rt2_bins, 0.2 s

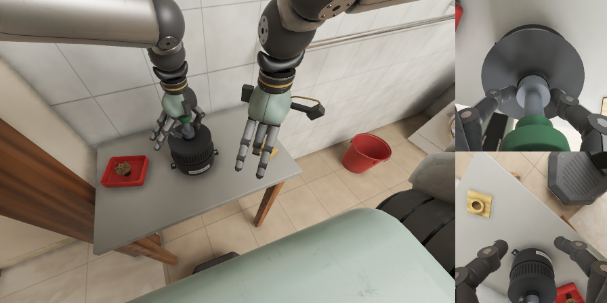R 365 -200 234, 0 -1 -100, -74 67 -1, 54, tips 0 -37 144, 23 103 129, 0 35 146, -23 102 129. L 530 -37 160, -1 0 -100, 26 -97 0, 36, tips 0 30 145, 23 -99 132, 0 -23 146, -23 -102 129. Base. Camera 125 -26 557, 57 -20 -79, -33 -94 0

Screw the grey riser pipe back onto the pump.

0 128 128 128 128 128 128 144 128 128 128 128 128 128 128 128 128 128 128 128 128 128 128 128 128 128 219 128 118 126 128 128 128 128 140 124 128 129 129 128 128 128
